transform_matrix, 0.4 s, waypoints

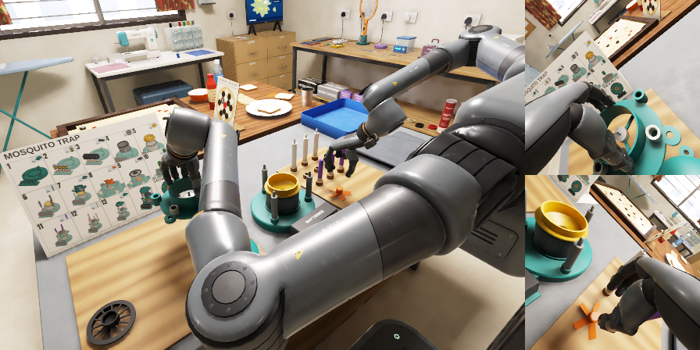R 447 -53 108, 0 0 -100, 97 23 0, 42, tips 17 18 124, 26 76 125, 6 76 125, -13 40 67. L 568 387 187, 0 0 -100, -100 -2 0, 86, tips 16 7 124, 28 -94 126, 6 -97 125, -17 -90 121. Base. Camera -22 574 598, 68 -48 -55, -60 -80 -4
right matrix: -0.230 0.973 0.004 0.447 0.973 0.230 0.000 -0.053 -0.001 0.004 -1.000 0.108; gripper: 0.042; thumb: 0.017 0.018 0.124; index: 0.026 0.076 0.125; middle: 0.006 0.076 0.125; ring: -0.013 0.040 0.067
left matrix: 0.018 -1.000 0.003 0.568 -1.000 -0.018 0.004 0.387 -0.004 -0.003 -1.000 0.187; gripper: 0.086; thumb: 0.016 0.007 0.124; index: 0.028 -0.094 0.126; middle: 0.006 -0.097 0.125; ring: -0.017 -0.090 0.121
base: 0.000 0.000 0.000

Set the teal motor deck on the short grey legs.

right matrix: -0.327 0.945 0.004 0.444 0.945 0.327 0.000 -0.063 -0.001 0.004 -1.000 0.059; thumb: 0.017 0.017 0.124
left matrix: 0.026 -1.000 0.003 0.547 -1.000 -0.026 0.004 0.293 -0.003 -0.003 -1.000 0.207; gripper: 0.072; thumb: 0.017 -0.019 0.127; index: 0.027 -0.081 0.127; middle: 0.006 -0.083 0.123; ring: -0.016 -0.088 0.121
